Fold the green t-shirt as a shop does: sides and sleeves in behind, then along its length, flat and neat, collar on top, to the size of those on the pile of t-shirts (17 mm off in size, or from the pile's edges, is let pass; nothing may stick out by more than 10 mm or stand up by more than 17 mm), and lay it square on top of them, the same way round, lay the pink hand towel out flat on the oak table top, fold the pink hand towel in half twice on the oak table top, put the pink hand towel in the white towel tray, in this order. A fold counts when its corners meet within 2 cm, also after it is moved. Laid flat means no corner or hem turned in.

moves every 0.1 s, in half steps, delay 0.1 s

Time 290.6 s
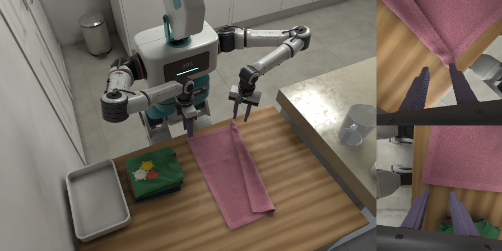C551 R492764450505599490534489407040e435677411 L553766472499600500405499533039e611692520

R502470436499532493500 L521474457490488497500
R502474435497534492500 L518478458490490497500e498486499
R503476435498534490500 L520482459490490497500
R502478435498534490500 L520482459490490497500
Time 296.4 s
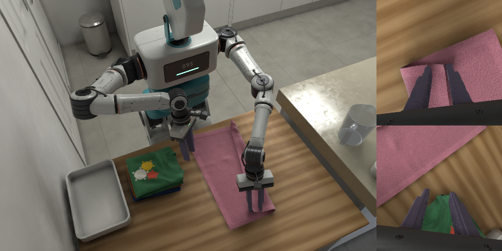C551 R494748410513597480462487409040e411676413 L558786370511594468401507487026e567709464

L506500501500500500490
L506500501
L506502501500500500497
L506502501
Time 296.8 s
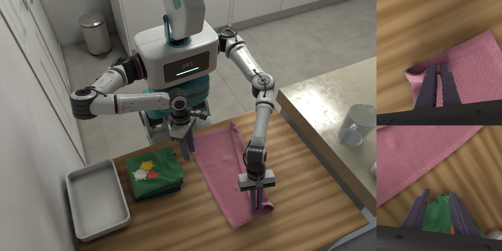C551 R494748410513597480462487409040e411676413 L560785371511594468401507487010e567709465

L505502503
R501500498
L504502500
hold
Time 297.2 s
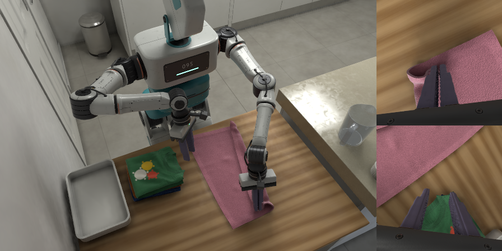C551 R494748410513597480462487409040e411676413 L561785371511594468401507487005e568708465

L500502500
hold
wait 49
L502494501501500503500
L504486502500498504500
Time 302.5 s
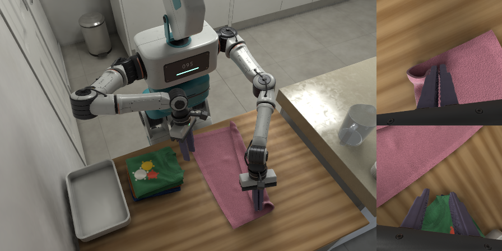C551 R494748410513597480462487409040e411676413 L561785371511594468401507487005e568708465

L509476504499496506500
L513468506498496508500
L517464506498496508500
L521464508499494506500
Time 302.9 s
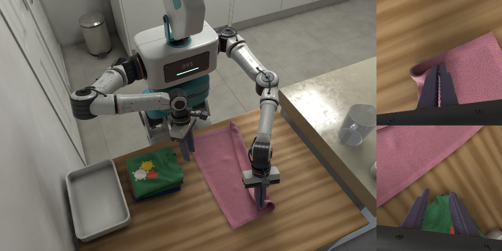C551 R494748410513597480462487409040e411676413 L563780372507594467401502484005e573705467

L526470510498494504500
L532472511497494501500
L537476511498494499500
L538482509500492500500
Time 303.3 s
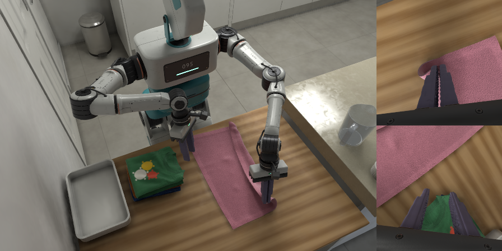C551 R494748410513597480462487409040e411676413 L568774374506594466402500481005e578703470

L540490510500492500500
L541496511498492499500
L541504511498492499500
L542510509498490499500
